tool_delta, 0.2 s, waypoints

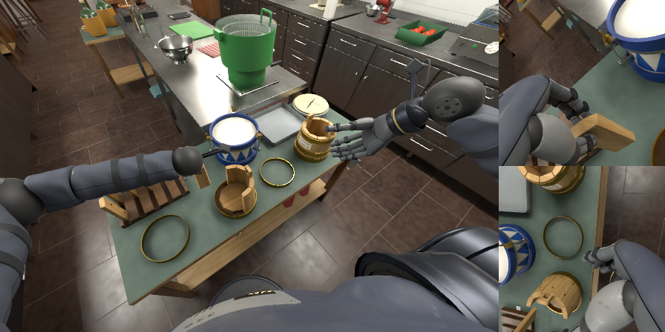R 222 352 357, -87 45 19, 49 83 27, 96, tips 15 -12 123, 21 106 124, 4 106 125, -13 107 122, -28 104 102. L -185 535 388, -2 100 7, 44 7 -90, 12, tips 15 -33 124, 24 -60 125, 6 -59 125, -10 -43 55, -22 -42 50. Base. Head -14 53. Camera 1528, 0 80 60, 100 0 0

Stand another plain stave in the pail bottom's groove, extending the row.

R499500500500500500500i500500500m500500500r500500500l500500500 L550511501501497469488t502478492i498509496m499511495r500501500l501501500 B500500500
